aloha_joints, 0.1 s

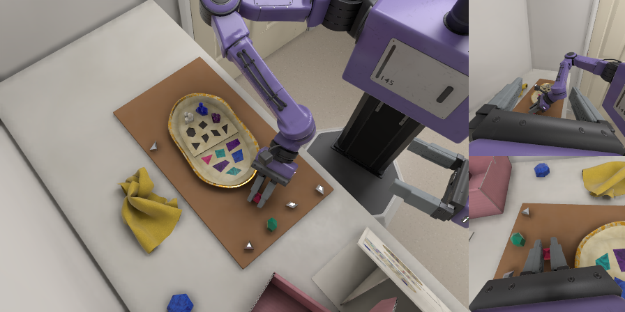R joints 99 55 64 131 9 77 69, 517 -158 34, 74 5 -67, 7 -100 0, 17. L joints 145 67 47 126 29 -41 91, 411 57 336, 7 -99 -7, -98 -6 -18, 94. Torso joints 645. Camera 799 -31 928, -35 -25 -91, -60 80 1
[2.537, 1.172, 0.821, 2.200, 0.503, -0.713, 1.581, 1.00, 1.734, 0.965, 1.118, 2.285, 0.165, 1.346, 1.208, 0.18, 0.645]

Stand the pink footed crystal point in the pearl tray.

[2.538, 1.172, 0.821, 2.201, 0.503, -0.712, 1.581, 1.00, 1.760, 0.986, 1.126, 2.303, 0.195, 1.351, 1.184, 0.10, 0.645]
